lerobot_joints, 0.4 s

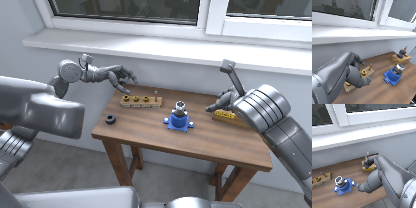R joints -3 73 50 140 -112 93 -83, 398 -377 181, 46 40 -79, 63 -78 -3, 60, tips 15 9 124, 24 84 125, 6 84 125, -10 41 66, -21 39 59. L joints 71 11 -41 83 73 -63 35, 570 -104 130, -28 -69 -66, -87 47 -12, 29, tips 15 -16 124, 15 -76 125, 6 -43 75, -10 -40 66, -22 -39 59. Torso joints 178. Camera 8 -175 586, 71 -3 -71, -7 -100 -2
{"right_j1.pos": -3.1, "right_j2.pos": 73.4, "right_j3.pos": 50.3, "right_j4.pos": 140.0, "right_j5.pos": -111.7, "right_j6.pos": 93.1, "right_j7.pos": -83.1, "right_grip.pos": 63, "right_thumb_x.pos": 15.3, "right_thumb_y.pos": 9.2, "right_thumb_z.pos": 124.1, "right_index_x.pos": 23.8, "right_index_y.pos": 84.3, "right_index_z.pos": 125.3, "right_middle_x.pos": 6.5, "right_middle_y.pos": 84.1, "right_middle_z.pos": 125.1, "right_ring_x.pos": -10.0, "right_ring_y.pos": 40.6, "right_ring_z.pos": 66.4, "right_little_x.pos": -21.2, "right_little_y.pos": 38.9, "right_little_z.pos": 59.5, "left_j1.pos": 70.6, "left_j2.pos": 11.0, "left_j3.pos": -41.1, "left_j4.pos": 83.3, "left_j5.pos": 72.7, "left_j6.pos": -63.4, "left_j7.pos": 34.6, "left_grip.pos": 30, "left_thumb_x.pos": 15.3, "left_thumb_y.pos": -16.1, "left_thumb_z.pos": 124.3, "left_index_x.pos": 15.2, "left_index_y.pos": -76.2, "left_index_z.pos": 125.1, "left_middle_x.pos": 6.1, "left_middle_y.pos": -43.4, "left_middle_z.pos": 74.6, "left_ring_x.pos": -9.9, "left_ring_y.pos": -40.0, "left_ring_z.pos": 66.2, "left_little_x.pos": -21.5, "left_little_y.pos": -38.7, "left_little_z.pos": 59.3, "t1.pos": 178.3}

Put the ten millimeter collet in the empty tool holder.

{"right_j1.pos": -1.4, "right_j2.pos": 58.0, "right_j3.pos": 63.2, "right_j4.pos": 130.0, "right_j5.pos": -97.4, "right_j6.pos": 94.5, "right_j7.pos": -117.1, "right_grip.pos": 63, "right_thumb_x.pos": 15.3, "right_thumb_y.pos": 8.9, "right_thumb_z.pos": 124.1, "right_index_x.pos": 23.8, "right_index_y.pos": 84.5, "right_index_z.pos": 125.3, "right_middle_x.pos": 6.4, "right_middle_y.pos": 83.9, "right_middle_z.pos": 125.0, "right_ring_x.pos": -10.1, "right_ring_y.pos": 40.6, "right_ring_z.pos": 65.9, "right_little_x.pos": -20.8, "right_little_y.pos": 39.0, "right_little_z.pos": 59.2, "left_j1.pos": 76.4, "left_j2.pos": 1.3, "left_j3.pos": -45.8, "left_j4.pos": 61.7, "left_j5.pos": 76.4, "left_j6.pos": -65.8, "left_j7.pos": 21.5, "left_grip.pos": 30, "left_thumb_x.pos": 15.2, "left_thumb_y.pos": -15.8, "left_thumb_z.pos": 124.3, "left_index_x.pos": 15.0, "left_index_y.pos": -76.5, "left_index_z.pos": 125.0, "left_middle_x.pos": 6.1, "left_middle_y.pos": -44.1, "left_middle_z.pos": 74.7, "left_ring_x.pos": -10.7, "left_ring_y.pos": -40.1, "left_ring_z.pos": 65.9, "left_little_x.pos": -21.3, "left_little_y.pos": -38.7, "left_little_z.pos": 59.2, "t1.pos": 178.6}
